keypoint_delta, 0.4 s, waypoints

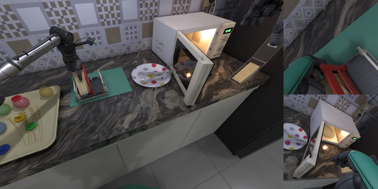R 261 89 286, 0 100 0, 15 0 99, 96, tips 15 -12 123, 21 106 124, 4 106 125, -13 107 122, -28 104 102. L -334 391 515, 5 93 -36, 40 -35 -85, 47, tips 15 -16 124, 23 -78 126, 6 -77 126, -10 -41 66, -22 -40 59. Base. Head 8 43. Camera 485, -1 72 69, 100 1 0

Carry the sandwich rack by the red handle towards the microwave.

R500500500 L498411511499502504503499496t500500500i500500500m500500500r500500499l500500500
